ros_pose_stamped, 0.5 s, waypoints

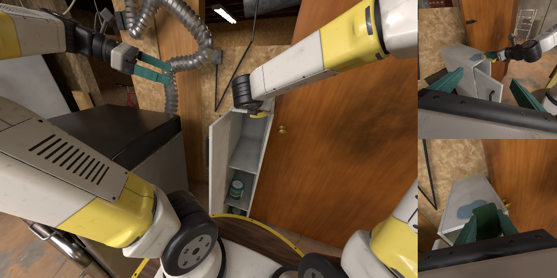R 578 60 1237, 90 -13 -41, -14 -99 0, 46. L 365 363 1379, 57 -72 -38, -82 -53 -23, 110. Camera -54 36 1426, 80 33 -51, 38 -92 0
right_pose: {position: {x: 0.5783, y: 0.0601, z: 1.2375}, orientation: {x: 0.837, y: -0.057, z: 0.543, w: 0.039}}
right_gripper: {position: 0.0460}
left_pose: {position: {x: 0.3650, y: 0.3632, z: 1.3795}, orientation: {x: 0.697, y: -0.454, z: 0.527, w: 0.176}}
left_gripper: {position: 0.1100}

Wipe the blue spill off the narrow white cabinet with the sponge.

right_pose: {position: {x: 0.6166, y: 0.0631, z: 1.2230}, orientation: {x: 0.838, y: -0.062, z: 0.541, w: 0.038}}
right_gripper: {position: 0.0446}
left_pose: {position: {x: 0.3649, y: 0.3630, z: 1.3796}, orientation: {x: 0.697, y: -0.454, z: 0.527, w: 0.175}}
